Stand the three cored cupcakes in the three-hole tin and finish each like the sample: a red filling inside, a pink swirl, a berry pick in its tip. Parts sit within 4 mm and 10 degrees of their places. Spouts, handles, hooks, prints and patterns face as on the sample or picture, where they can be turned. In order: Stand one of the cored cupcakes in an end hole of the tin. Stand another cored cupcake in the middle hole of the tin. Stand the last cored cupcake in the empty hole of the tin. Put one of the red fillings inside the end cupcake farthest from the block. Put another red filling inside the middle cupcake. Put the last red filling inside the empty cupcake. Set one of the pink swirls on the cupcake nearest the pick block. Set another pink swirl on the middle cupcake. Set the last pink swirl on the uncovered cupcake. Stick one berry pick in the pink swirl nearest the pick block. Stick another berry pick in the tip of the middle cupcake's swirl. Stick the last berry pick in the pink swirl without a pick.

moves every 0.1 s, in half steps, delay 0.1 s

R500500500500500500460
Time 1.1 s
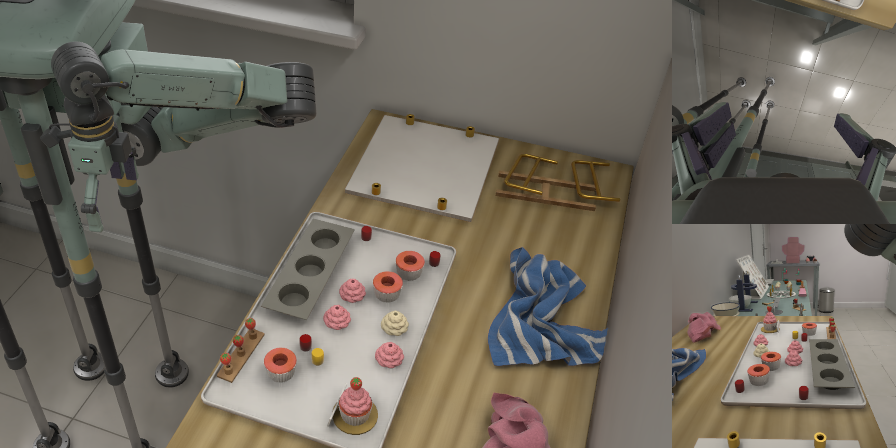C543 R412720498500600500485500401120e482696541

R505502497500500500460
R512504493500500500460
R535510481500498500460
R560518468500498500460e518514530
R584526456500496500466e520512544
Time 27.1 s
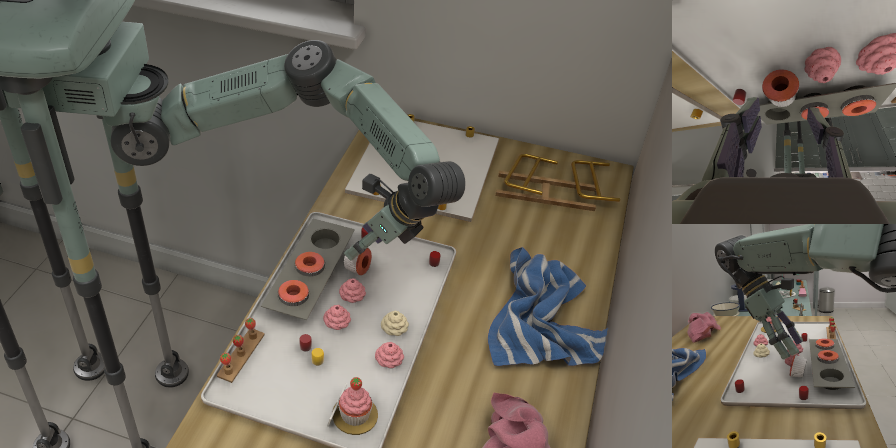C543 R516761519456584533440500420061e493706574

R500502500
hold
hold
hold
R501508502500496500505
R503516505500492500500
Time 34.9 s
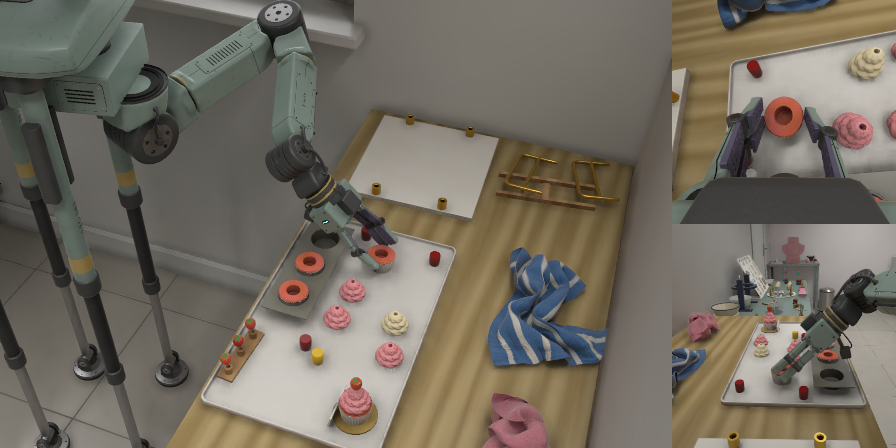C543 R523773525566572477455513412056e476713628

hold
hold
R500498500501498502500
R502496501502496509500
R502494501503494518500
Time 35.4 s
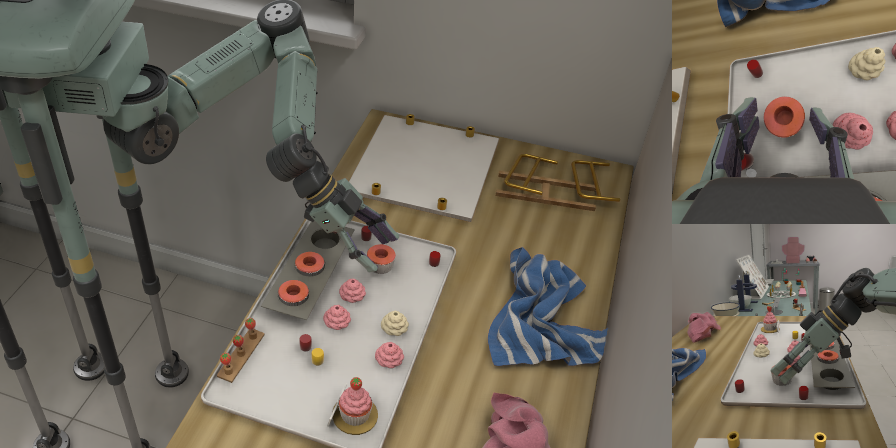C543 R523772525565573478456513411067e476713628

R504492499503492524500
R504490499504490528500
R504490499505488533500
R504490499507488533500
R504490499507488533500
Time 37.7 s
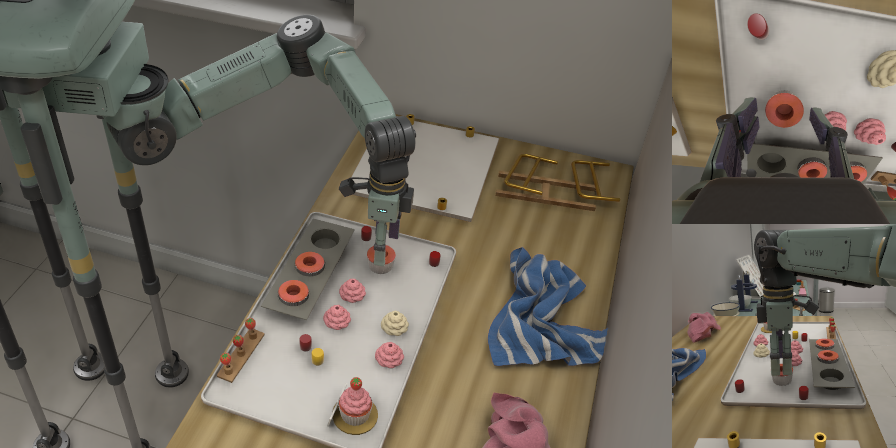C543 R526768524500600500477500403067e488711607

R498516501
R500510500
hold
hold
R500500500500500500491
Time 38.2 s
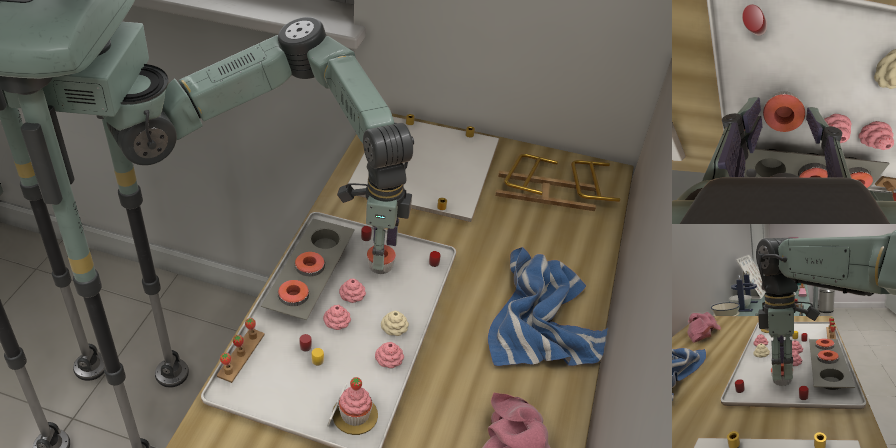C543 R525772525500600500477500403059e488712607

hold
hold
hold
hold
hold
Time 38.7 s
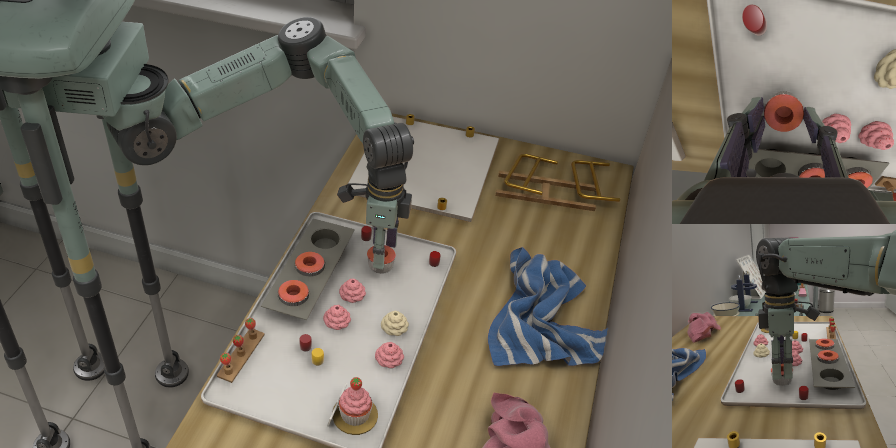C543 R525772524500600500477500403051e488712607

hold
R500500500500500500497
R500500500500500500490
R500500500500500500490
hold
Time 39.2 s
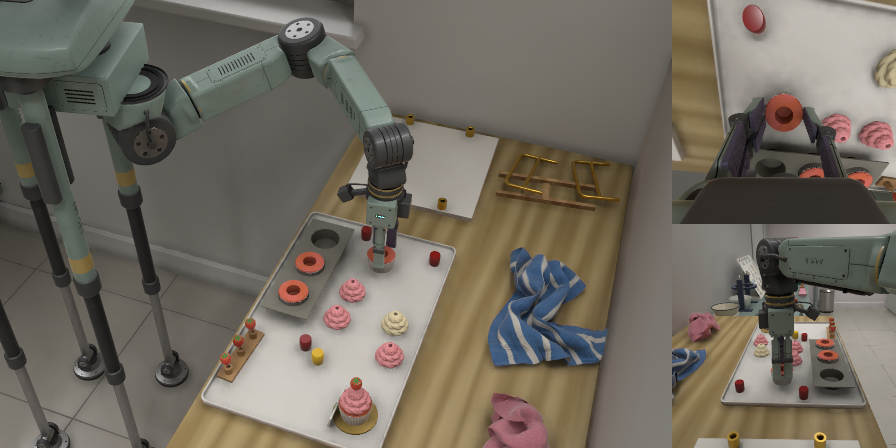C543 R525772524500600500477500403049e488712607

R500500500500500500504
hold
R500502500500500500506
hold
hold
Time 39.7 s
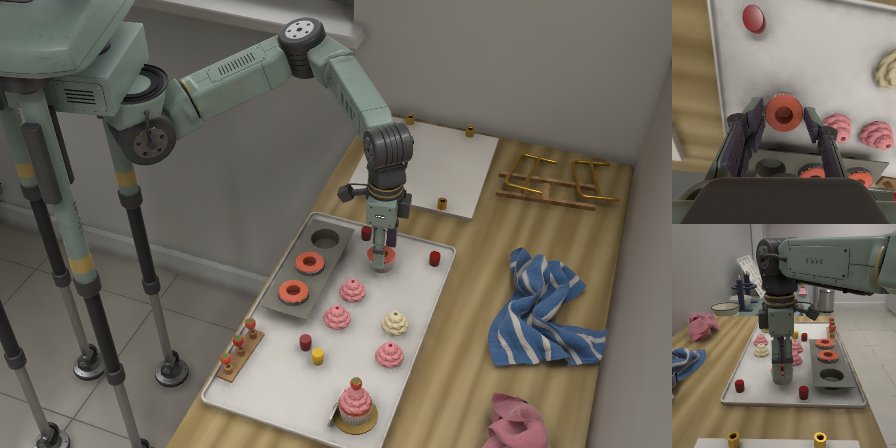C543 R525772525500600500477500403050e488712607

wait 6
R500490500
R493478502
R471460512500496500500
R446450526500492500500
R421456535500488500500
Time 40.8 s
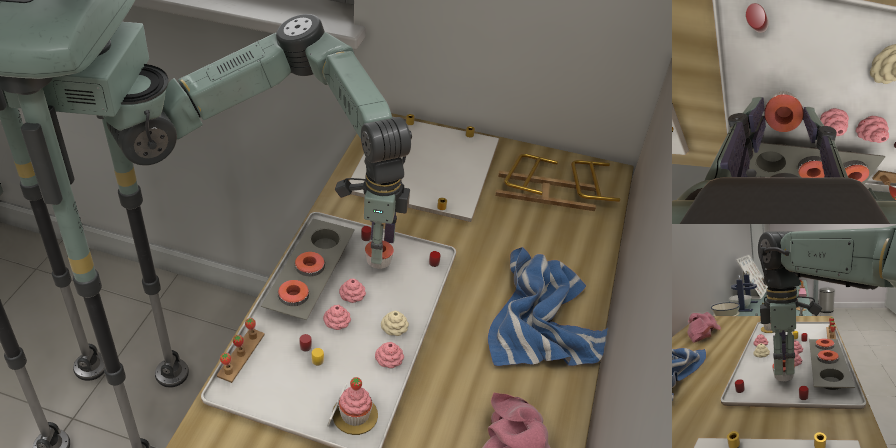C543 R523768525500600500478500403050e487710608

R406470543500486500500
R406490543499488502500
R413502539499488502500
R445512523
R474514511501496502500
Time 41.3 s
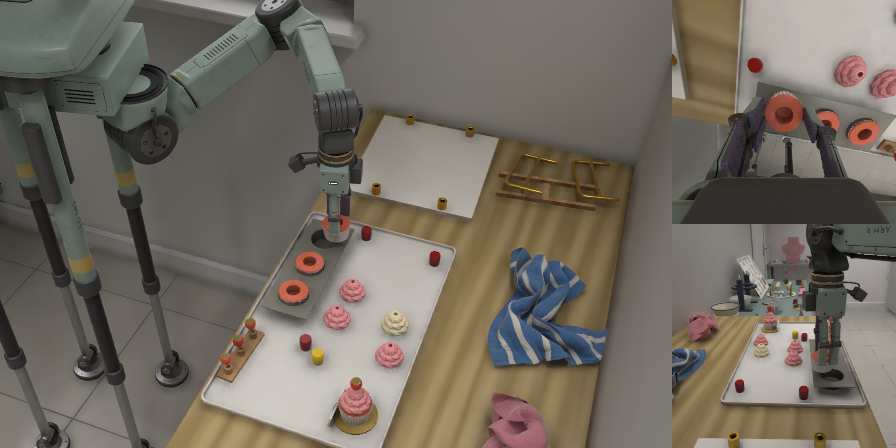C543 R502761536501600500488500401050e476704623

R493510502
hold
R498502499
R500502500
hold
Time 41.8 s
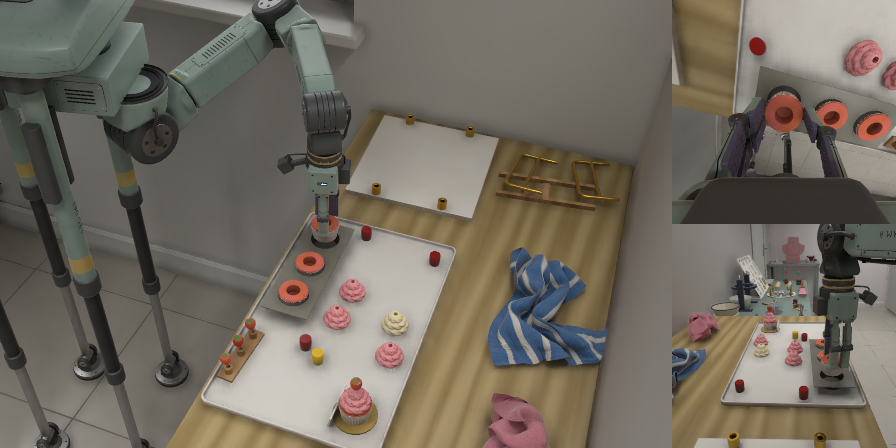C543 R498763537500600500490500401050e475705624

hold
hold
R500504500
R500512500
R500520500
R500524500
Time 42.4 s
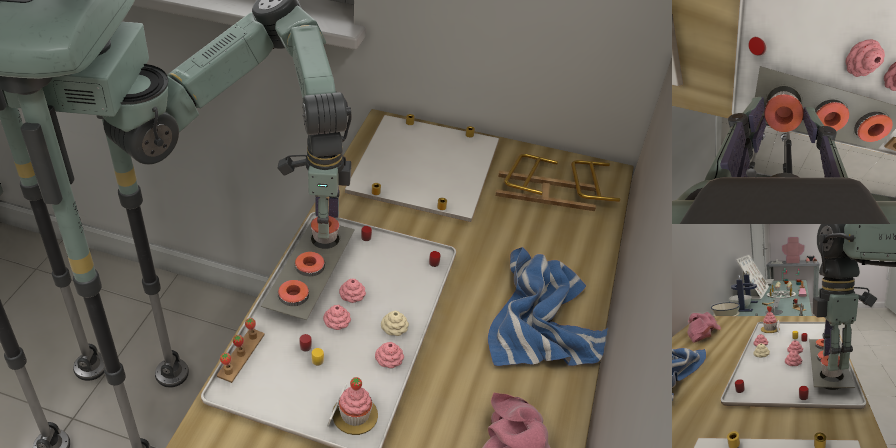C543 R498765537500600500490500401050e475705624

R500526500
R500524500
R500518500
R500510500
R500504500
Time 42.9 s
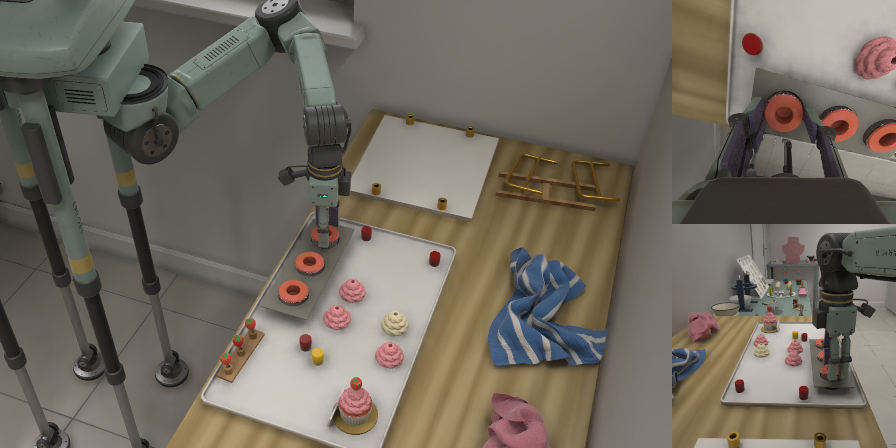C543 R498770537500600500490500401050e476708625

R500502500
hold
hold
R500500500500500500511
hold
hold
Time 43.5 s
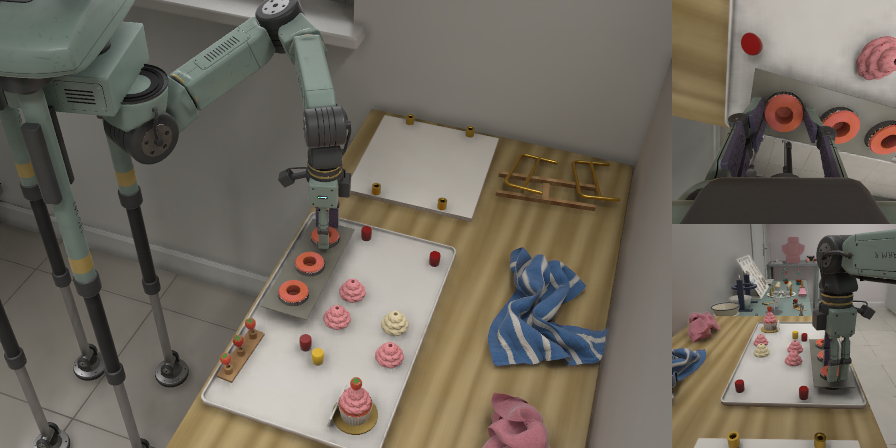C543 R498771537500600500490500401051e476708625

hold
R500498500
R500492500
R502484501500500500474
R515476507500498500500
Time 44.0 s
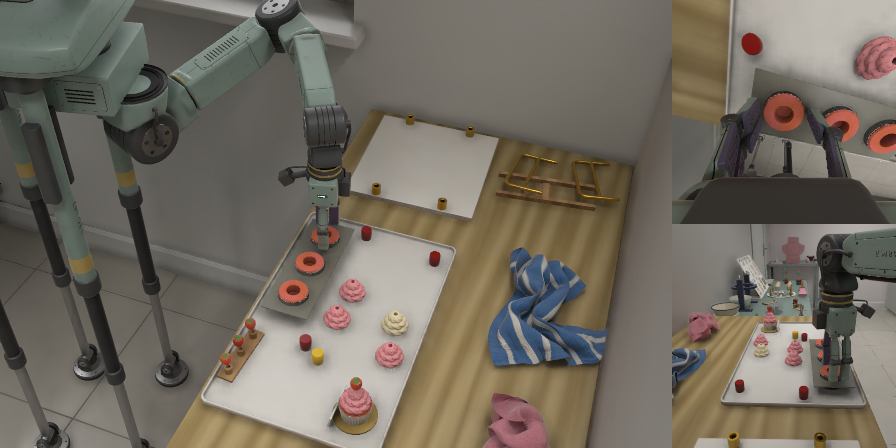C543 R498770537500600500490500401061e476708625

R532474512500494500500
R558482522500488500500
R579494528500486500500e500500500
R581508530500486500500
R570514525500488500500
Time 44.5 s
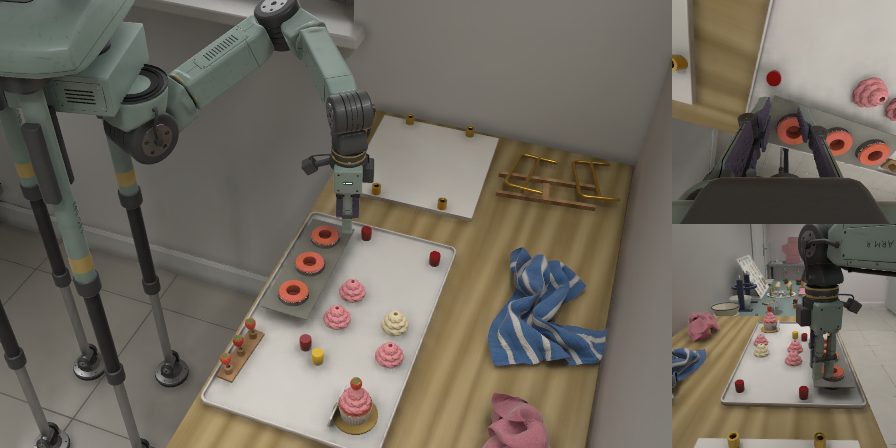C543 R511766541500600500498500400035e476707625

R542518515500492500500
R517516505
hold
R500502500501500498500
R500500500
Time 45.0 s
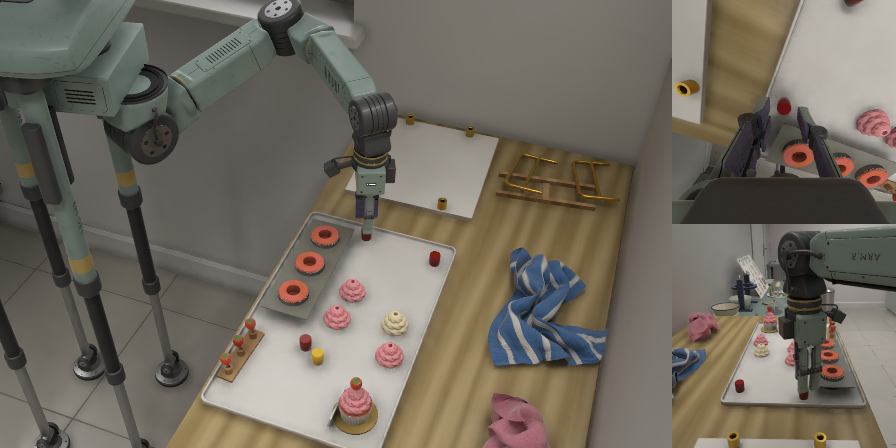C543 R519769544499600500503500400035e477709624

hold
hold
R500506500
R500510500
R500516500
R500518500500500500492
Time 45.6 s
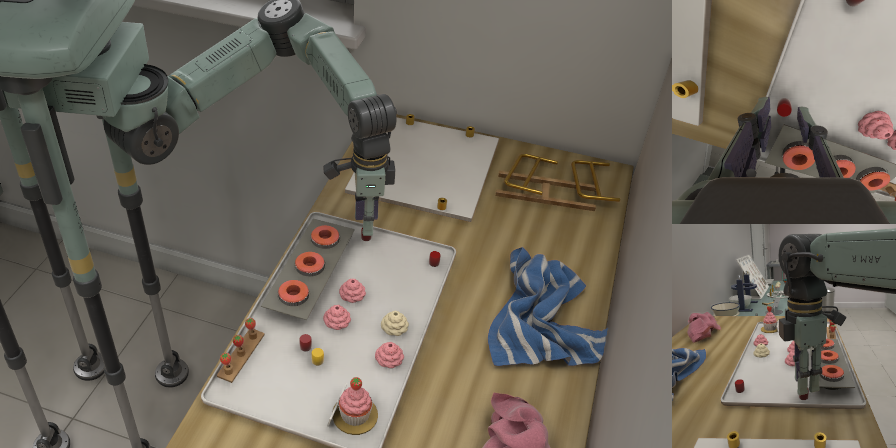C543 R519771544500600500503500400035e477710624

R500514500
R500510500
hold
hold
hold
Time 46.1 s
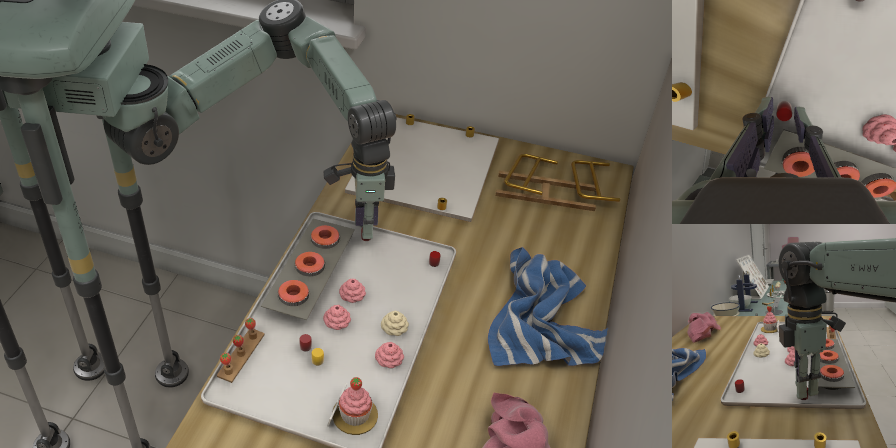C543 R519773544500600500503500400027e478711625

R500500500500500500493
hold
hold
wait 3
R500492500
R498478499
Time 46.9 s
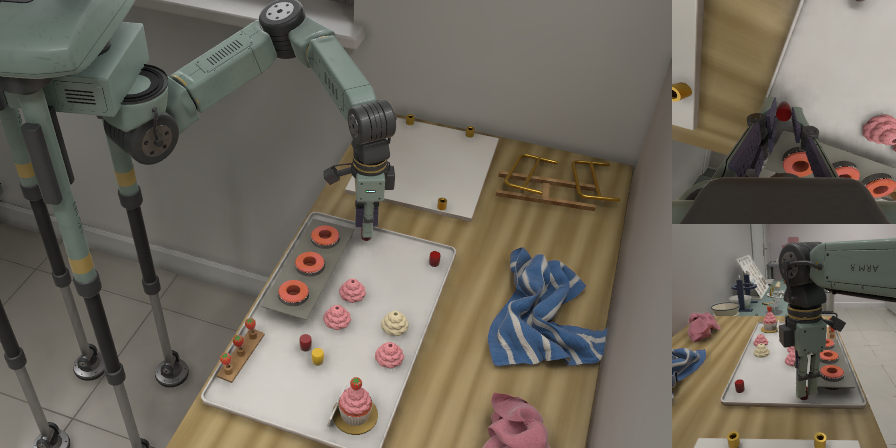C543 R519773544500600500503500400020e478711625

R489454497
R474436490500504500500
R449436481500508500500
R425450473500510500500
R415476470500510500500e499502504
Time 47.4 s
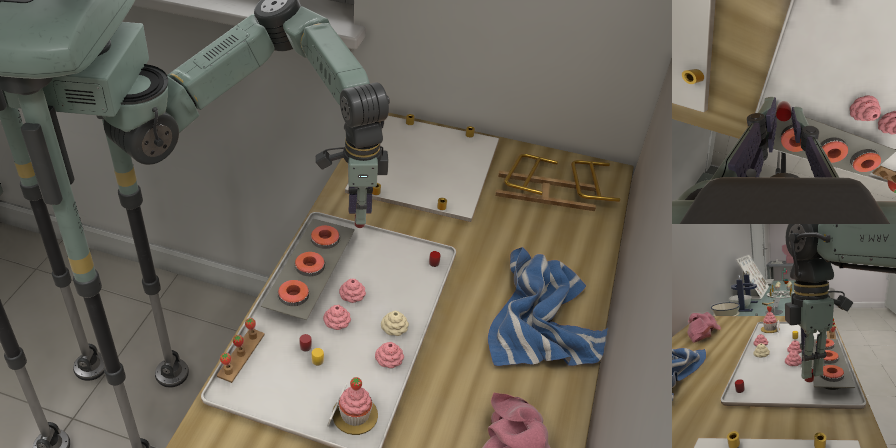C543 R514762542500600500500500400020e476706624

R423498473500508500500e510522503
R453512482499506502500
R478516491
hold
hold
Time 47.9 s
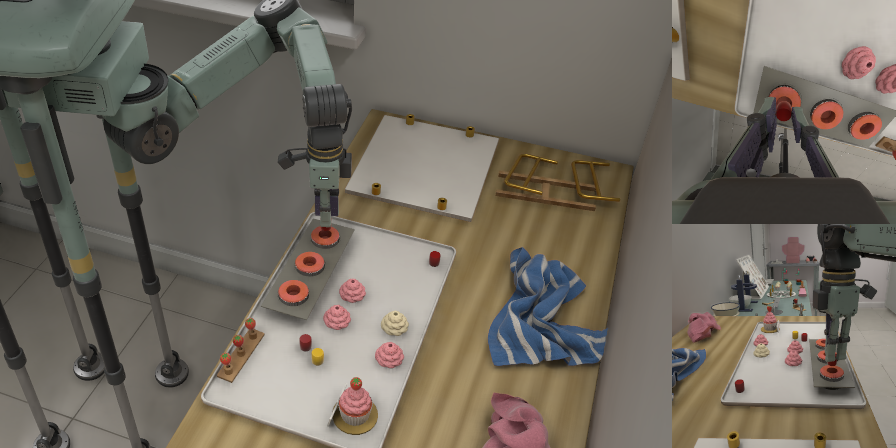C543 R498760537500600500494500400020e476707625

R502502501
hold
hold
hold
R500504500
R500508500
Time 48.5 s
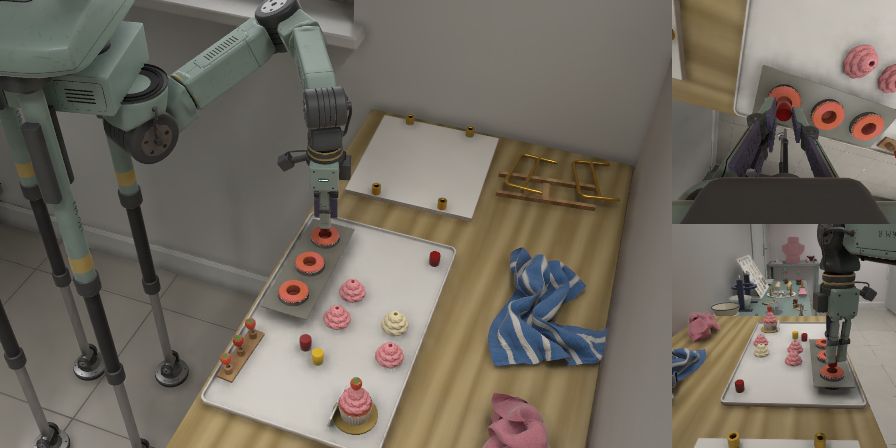C543 R498761537500600500494500400020e476708625

R498514499
R500516500
R500520500
R500522500
R500520500
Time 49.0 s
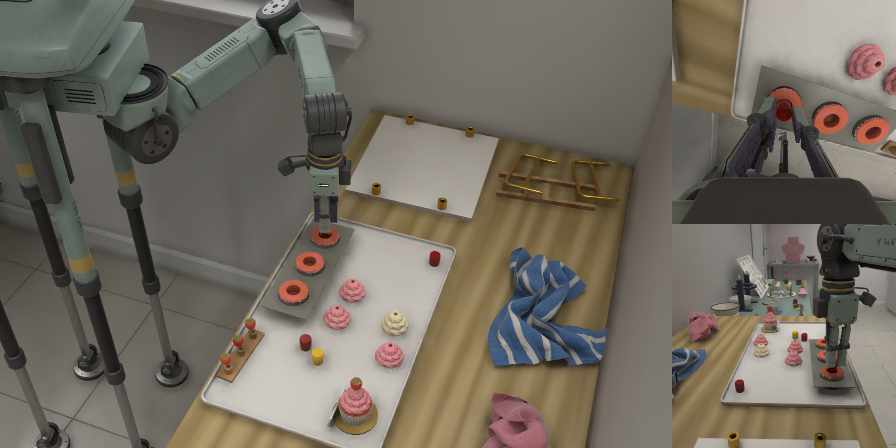C543 R498765537500600500494500400020e477709625

R500516500
R500512500
hold
R500502500
hold
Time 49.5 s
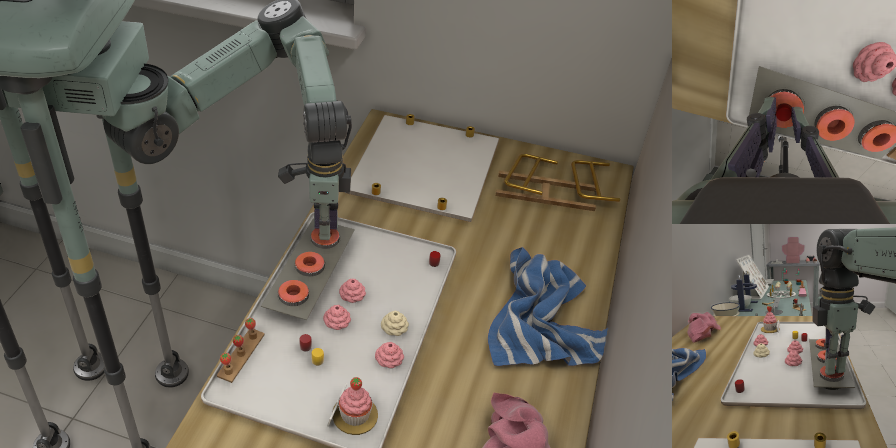C543 R498769537500600500494500400020e477711625

hold
R500500500501500498509
hold
R500500500500500500500
hold
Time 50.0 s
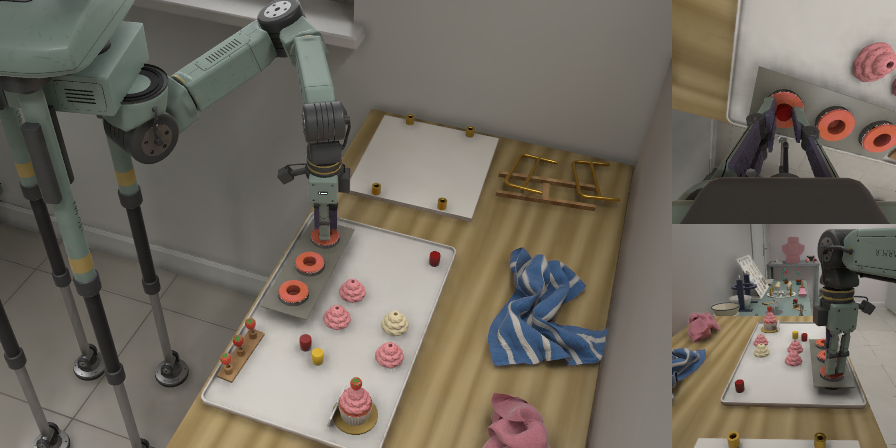C543 R498769537501600500494500400023e477711625

hold
hold
R500494500500500500506
R500484500
R516474496
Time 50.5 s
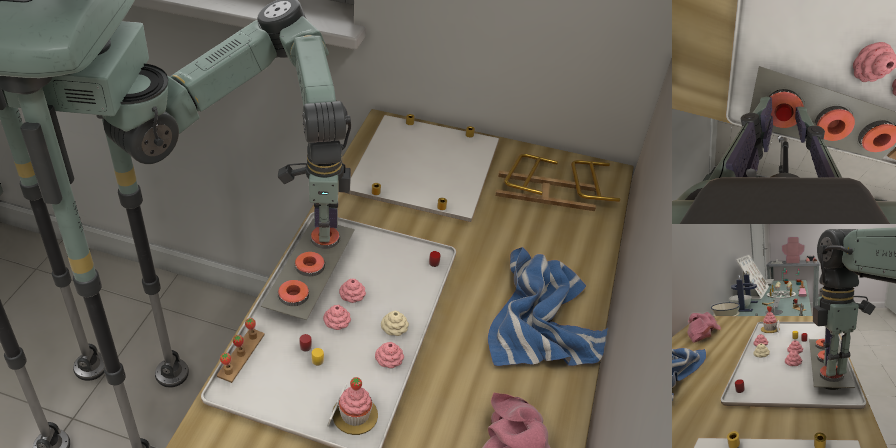C543 R498768537500600500494500400032e477711625

R544468492500502500500
R575472485500504500500
R599482482500504500500
R611492479500506500500
R615500478501506498500
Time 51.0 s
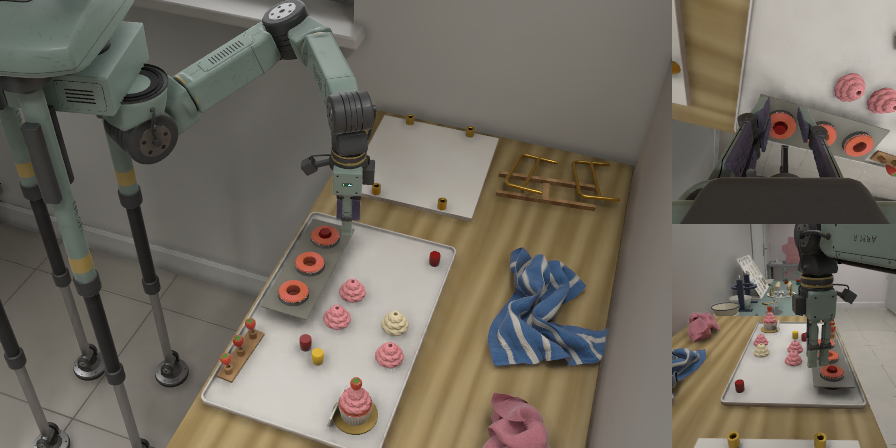C543 R512762534500600500492500400035e481709619

R620508477501506498500
R620514477501506498500
R611520479
R599528482499504498500
R573530486499504496500
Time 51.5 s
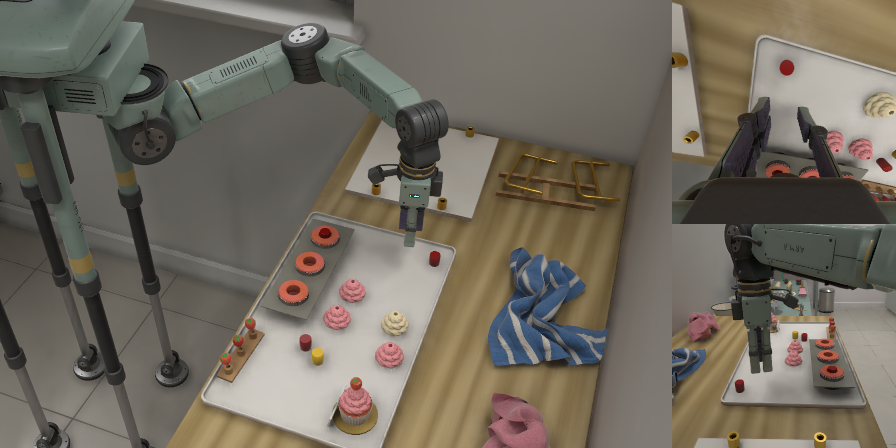C543 R541764528499600500487500401035e491714602

R540526491
R516518496
hold
R500504500
hold
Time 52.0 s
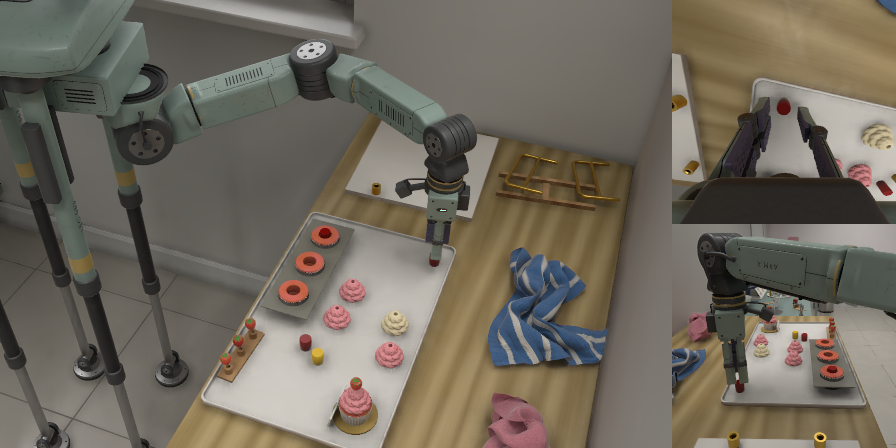C543 R551769526500600500485500401035e494717595

hold
hold
R500504500
R500510500
R500516500
R500516500501500502492
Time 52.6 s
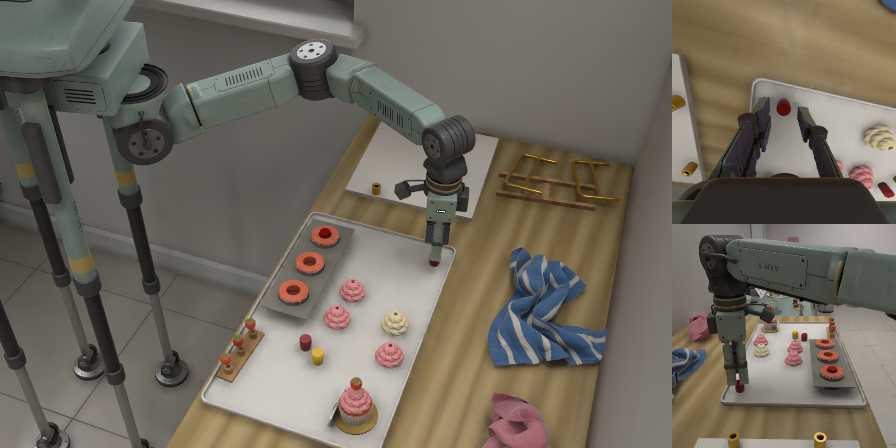C543 R551770526501600500485500401035e494718596

R500514500
R500510500500500500500
hold
hold
hold
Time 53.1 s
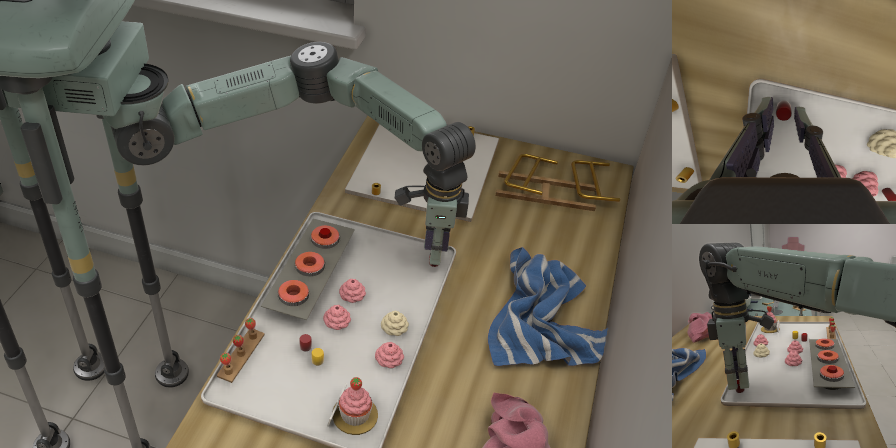C543 R551773526500600500485500401027e494719596

R500500500500500500493
hold
hold
hold
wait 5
R500502500500500500504
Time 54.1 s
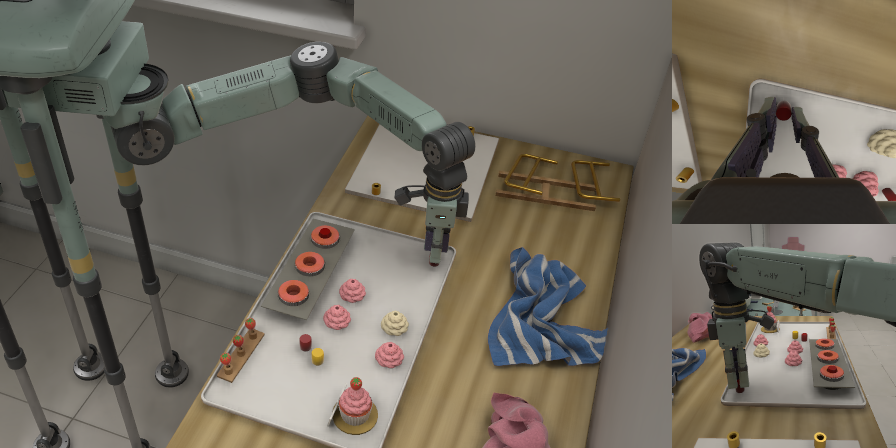C543 R551773526500600500485500401020e494719596

hold
R500500500
hold
R500500500500500500495
R500500500
hold
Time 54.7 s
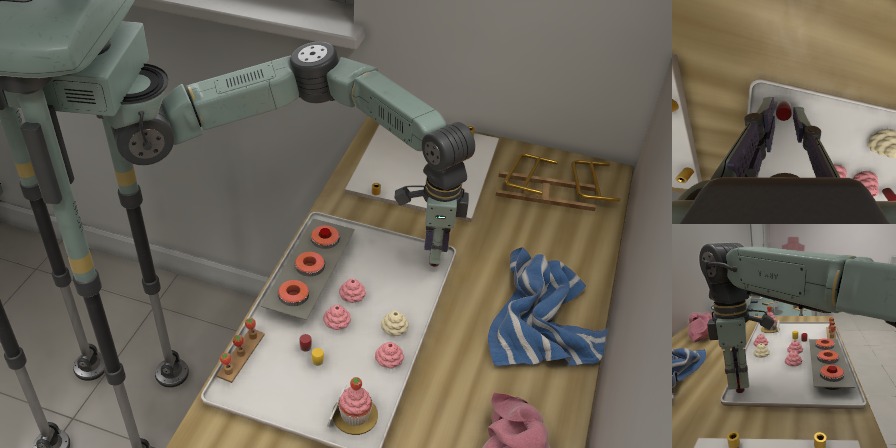C543 R551773526500600500485500401023e494719596

hold
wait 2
R500490500
R494478498
R476458497500502500500
R452444494
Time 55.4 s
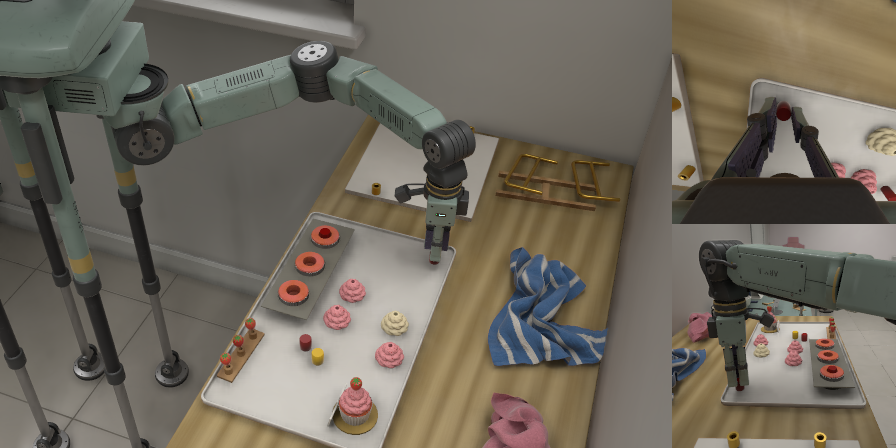C543 R551771526500600500485500401019e494718596

R426444490500504500500
R406454486499506502500
R394468483499506502500
R388476483499506502500
R386484483501506502500
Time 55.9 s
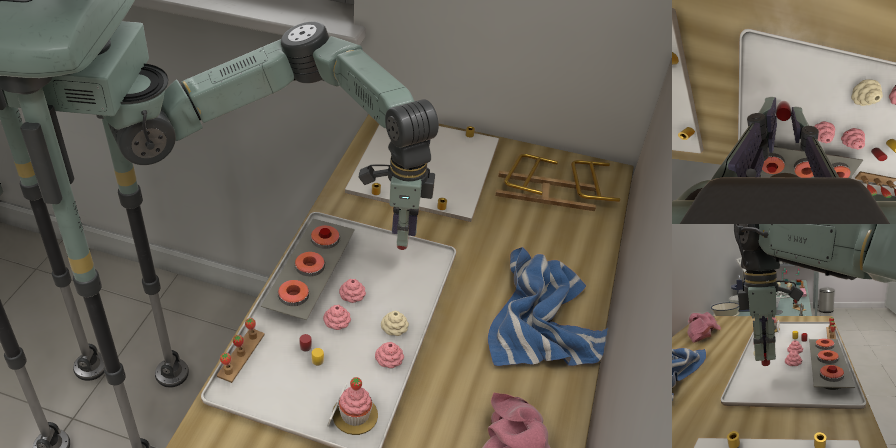C543 R532759524501600500482500402019e490711603

R388488483501506502500
R388494483499506502500e485480514
R392500484499506502500
R398510486
R416516487499504502500
